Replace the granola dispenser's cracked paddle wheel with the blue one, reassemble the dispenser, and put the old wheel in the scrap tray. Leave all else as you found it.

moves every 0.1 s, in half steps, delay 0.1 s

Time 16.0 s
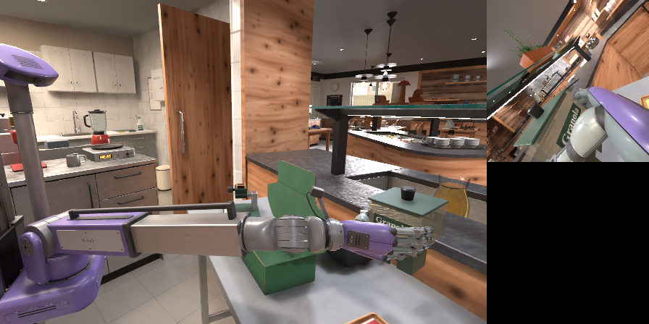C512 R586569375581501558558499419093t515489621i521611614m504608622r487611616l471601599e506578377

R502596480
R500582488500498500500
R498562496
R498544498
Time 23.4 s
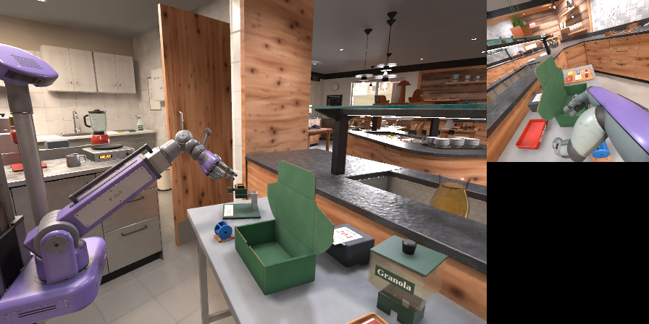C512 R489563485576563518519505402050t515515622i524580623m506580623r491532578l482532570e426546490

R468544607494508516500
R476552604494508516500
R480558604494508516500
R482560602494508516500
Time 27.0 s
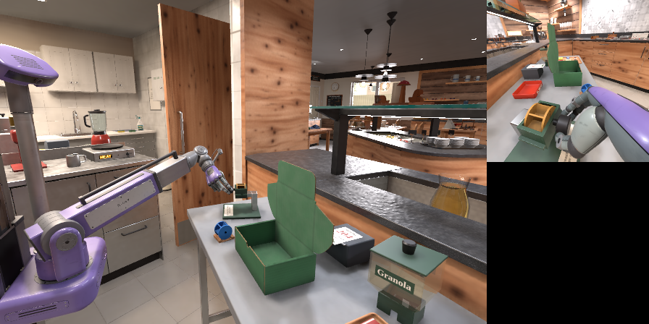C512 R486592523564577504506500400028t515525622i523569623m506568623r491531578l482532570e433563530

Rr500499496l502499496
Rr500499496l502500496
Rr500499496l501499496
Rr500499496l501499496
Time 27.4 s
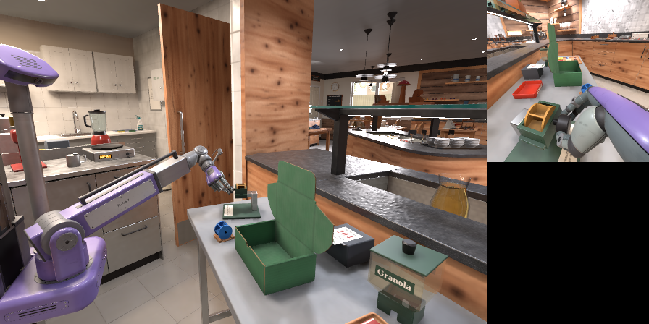C512 R486592523564577504506500400027t515526622i524568623m507568623r491530573l483530563e433563530

R492498496r500499496l501500496
R476498496r500499496l501500497
R458498495r500499496
R444498495r500500496l500501498
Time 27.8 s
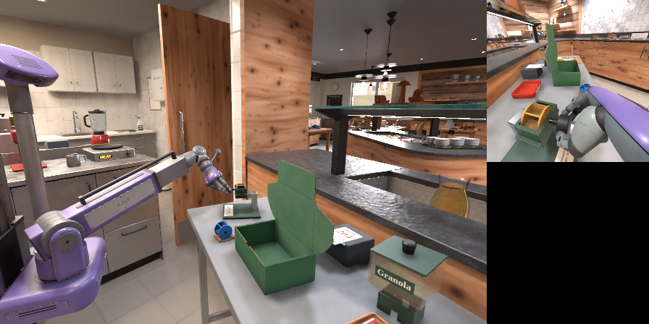C512 R480592523564577504506500400027t515526622i524568623m507568623r492529568l484530559e429563530

R436498493r500500496
R434498493
R442490487500496500500r500500496l500500499
R457476475500492500500
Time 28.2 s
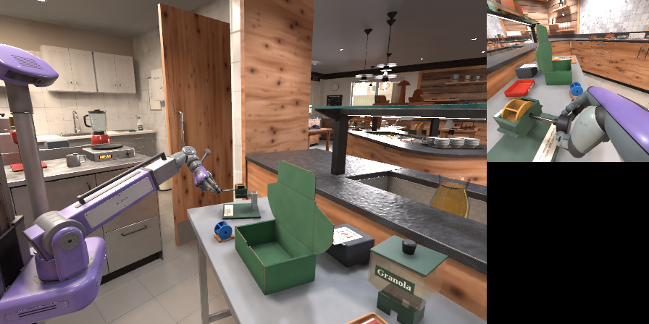C512 R469592522564577505507500400027t515526622i524568623m507568623r492529565l483531557e418563527

R481460456500486502500
R505448436498478504500
R530450423496470504500
R556464419496464506500
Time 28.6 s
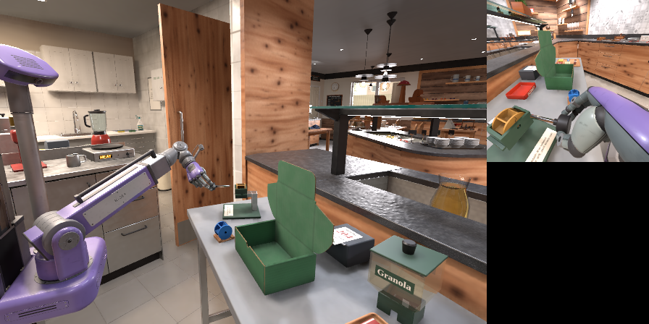C512 R468583511561578513522499402027t515526622i524568623m507568623r492529564l483531556e414556513

R577488426496462506500
R591508436496464506500t503521493i498489497m499488495
R599530446496466508500
R599548458496466508500
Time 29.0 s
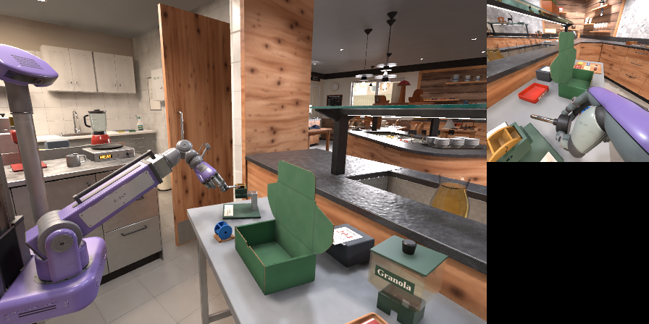C512 R485584499551582526546499411027t515526622i523568623m506568623r492529564l483531556e426556495

R595562468496468506500
R592570474496468506500
R590574480496470506500
R590576482498472504500
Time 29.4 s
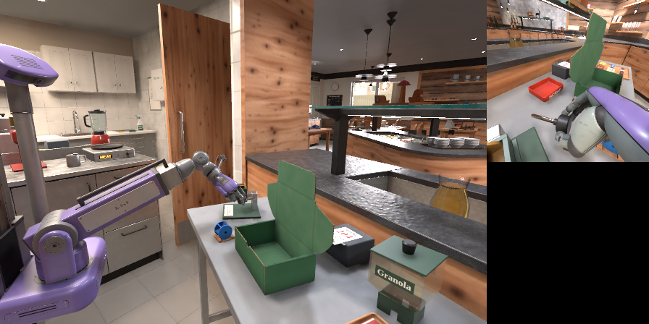C512 R504598493540585533565499424027t516526622i523568622m506567622r492529564l483531556e442565484

R578576486498476504500
R562576489498480504500
R540566493498488502500
R520550496
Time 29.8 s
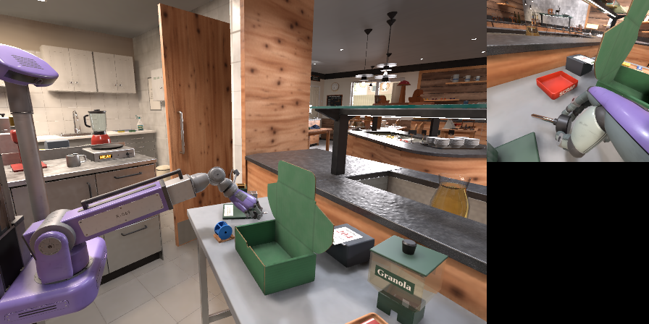C512 R516613491533587537575500434027t516526622i523568622m506567622r492529564l483531556e454576479

R504530498
R500514498
hold
hold
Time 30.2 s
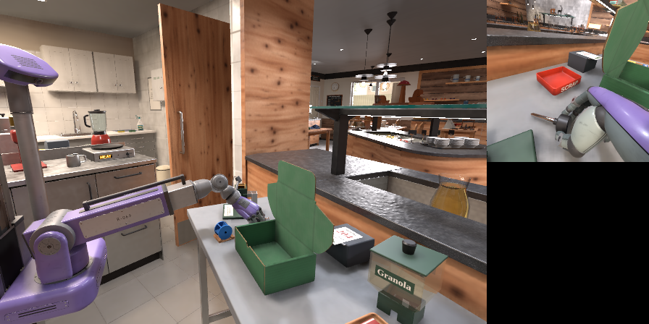C512 R517616491533587537575500434027t516526622i523568622m506567622r492529564l483531556e455579479

R500500500t500517495i499492498m500492497r500500499
Rt500506499i500497500m500497499
Rt500499500i500501500m500501500r499500500
Rr499500500
Ri500501500m500501500r500500499
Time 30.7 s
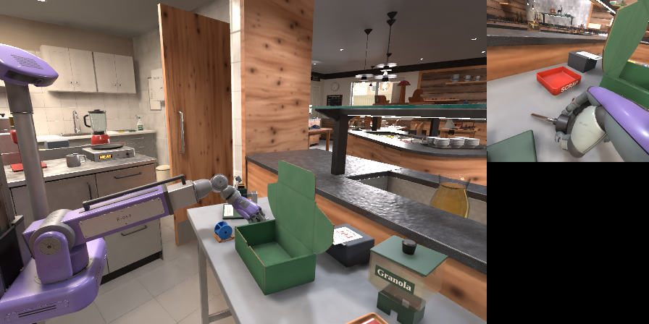C512 R517616491533587537575500434030t516524622i523569623m506569622r491529564l483531556e455579479

R500498500t500499500i500501500m500501500r501500500
Rt500497500i500503500m500503500
Rt500493500i500507500m500507500r500500503l500500504
Rt500491500i500511500m500510500r500499505l500500508
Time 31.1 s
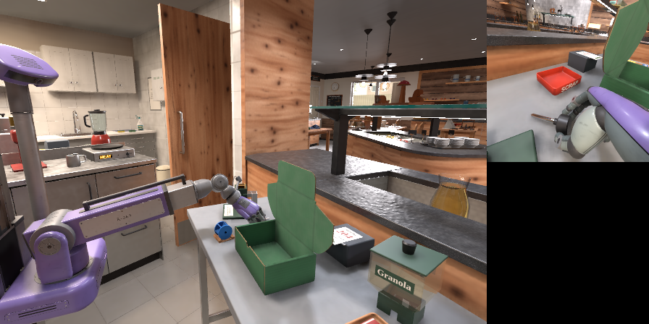C512 R517616492533587537575500434040t516519622i524575623m506574623r492529566l483530558e455579479

Rt499490500i500512500m500512500r499502509l500500506
R498498500i500508500r499502507l500501508
Ri500503500r499501504l500501506
Rr500501503l500501505
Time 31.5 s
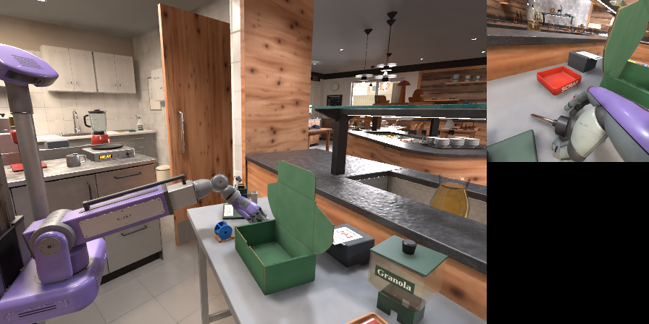C512 R517616492533587537575500434057t515512622i524584623m506584623r491530575l482531566e455579479

Rr500501503l500502504
Rl500501502
R496492494l500501502
R492478488l500500502
R482456488498496500500
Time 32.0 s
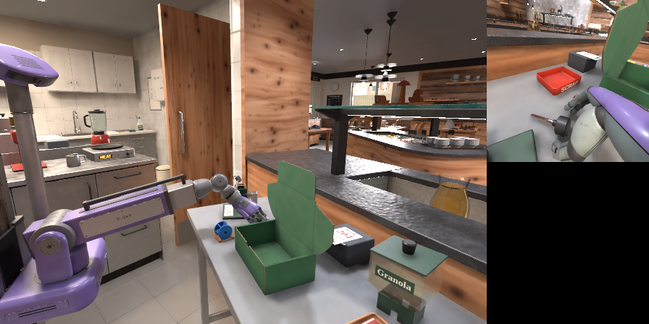C512 R516614490533587537575500434058t515511622i524584623m506584622r491531578l482532570e454578478

R470434493496490502500
R458420505490482504500
R452416523484474506500
R455420537480470506500
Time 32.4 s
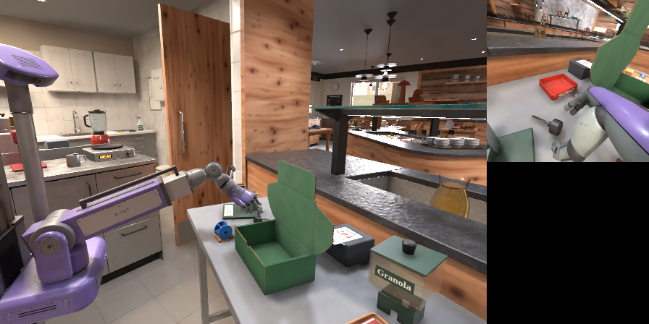C512 R508600492527590534582498443058t515511622i524584623m506584622r491531578l482532570e449565478

R461426545478468508500
R467436547478468508500
R473444551480468508500
R477450552480466506500
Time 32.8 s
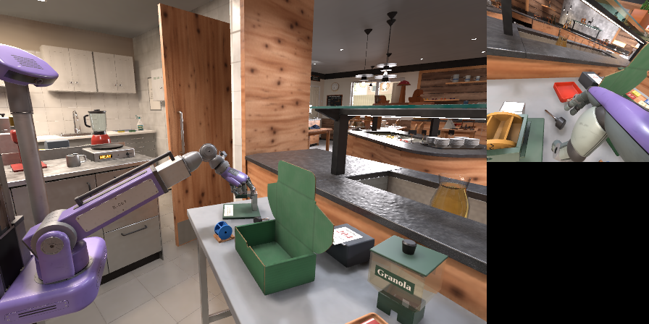C512 R501587501515596525593495463058t515511622i524584623m506584622r491531578l482532570e446552485

R483456556480466506500
R489464560480466508500
R495472562480468508500
R501478562480468506500
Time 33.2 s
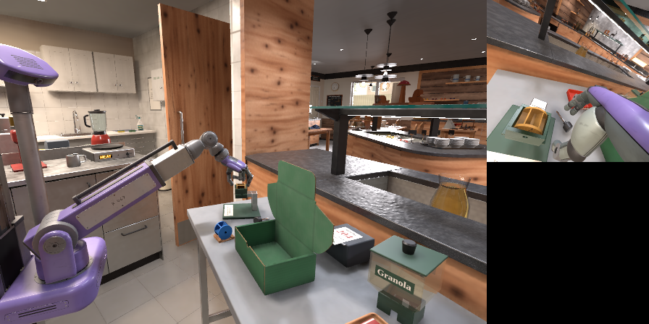C512 R498580513505599512599496487058t515511622i524584623m506584622r491531578l482532570e448543495

R505484560480470506500
R505490552484476506500
R505494538490482504500
R502496522494488502500
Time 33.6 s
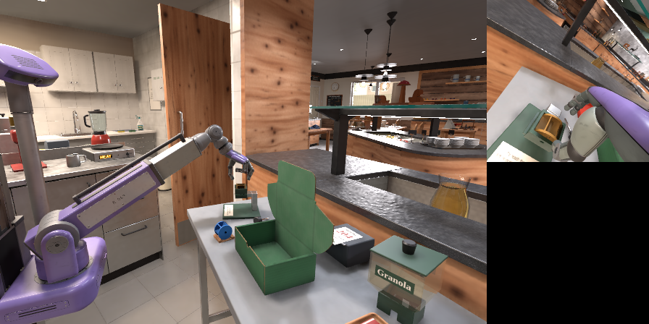C512 R499578524500600501600500504058t515511622i524584623m506584622r491531578l482532570e453539505

R502498508
hold
hold
hold
hold
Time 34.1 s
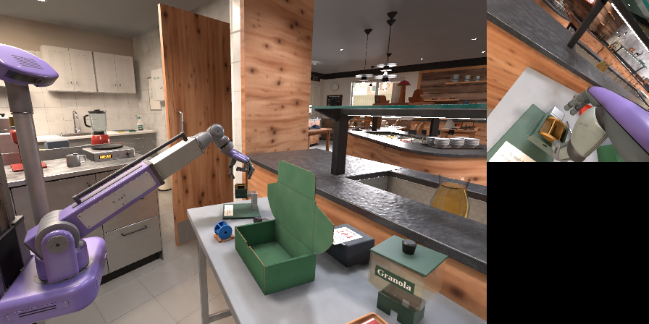C512 R499578525500600500600500507058t515511622i524584623m506584622r491531578l482532570e454538506

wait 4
R500498496
hold
hold
hold
R498514496t500503500i500495500m500497500
R500530496t500505500i500493500m500495500
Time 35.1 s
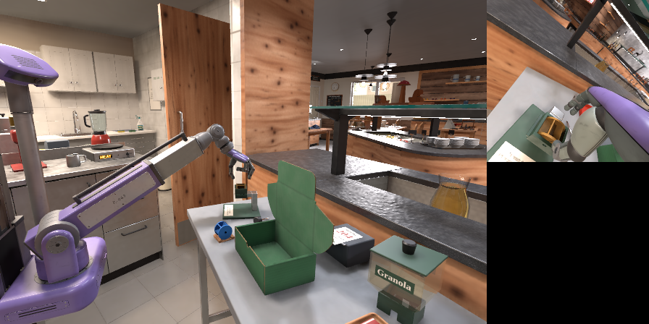C512 R499578525500600500600500507058t515511622i524584623m506584622r491531578l482532570e453539506

R500540496i500493500
R500538496i500494500m500496500
R498524496i500495500m500496500
Rt500502500i500496500m500496500
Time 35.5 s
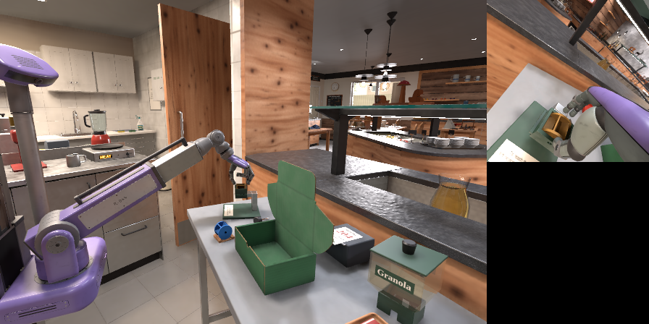C512 R499586524500600500600500507045t515516622i524574623m506578623r491531578l482532570e453546505

Rt500502500i500496500m500496500
R500498498t500503500i500496500m500496500
Rt500504500i500496500m500496500
Rt500505500i500501500m500496500
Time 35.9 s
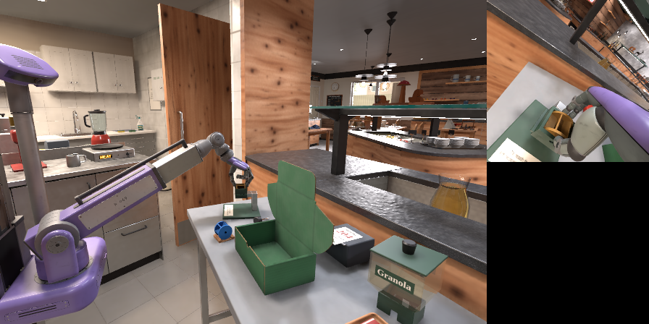C512 R499586524500600500600500507039t515518622i524571623m506573623r491531578l482532570e453546506

Rt500499500m500496500
Rt500502499i500498500m501500500
Rt501511498i499493500m500496499r500500498l501500499
Rt501521495i499490498m500493497r500499496l501499497
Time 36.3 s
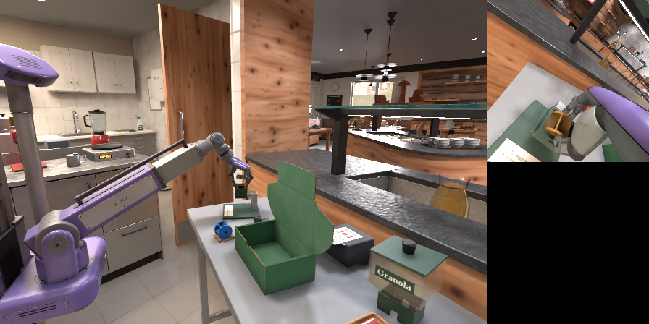C512 R499586524500600500600500507038t515518622i524571623m506572623r491531578l482532570e453546506

Rt502525493i499488497m499489496l502499496
R500490498t502523493i499488497r500499496l502499496
R500472498t502524493i499486497m500488496r500499496l502500496
R500450498r500499496l501499496
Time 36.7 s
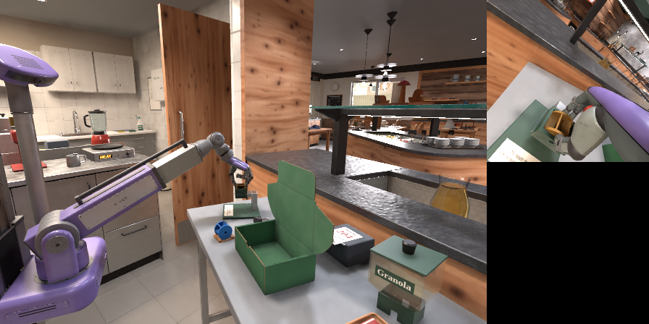C512 R499584524500600500600500507035t515521622i524570623m506571622r492530574l483531565e453544506

R500428498r500499496l501499496
R508426494m499489497r500499496l501499496
R522436486496500498500r500499496
R545458471488500498500r500499496
